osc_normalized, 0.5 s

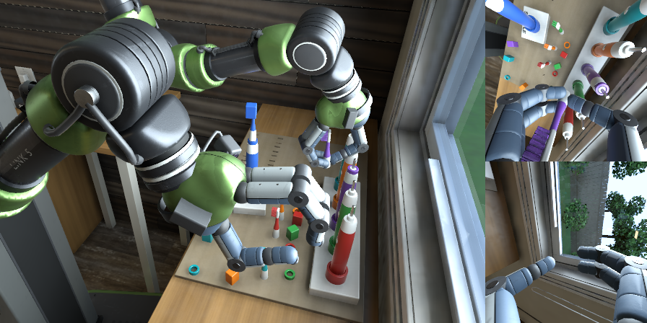R 501 -299 341, 89 -15 -42, 43 -3 90, 29, tips 0 -24 129, 12 23 131, -12 23 131. L 577 14 211, -8 -1 -100, 99 14 -8, 1, tips 0 9 129, 12 -9 130, -12 -10 131. Base. Camera 446 -545 623, -4 80 -60, 100 5 1

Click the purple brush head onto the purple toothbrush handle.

[0.002, 0.002, 0.000, 0.000, 0.000, 0.000, 0.53, 0.000, 0.000, 0.000, 0.000, 0.000, 0.000, 0.000, 0.000, 0.000, 0.226, 0.054, 0.016, -0.032, 0.186, 0.006, 1.00, 0.000, 0.000, 0.000, 0.000, 0.000, 0.000, 0.000, 0.000, 0.000, 0.000, 0.000, 0.000]
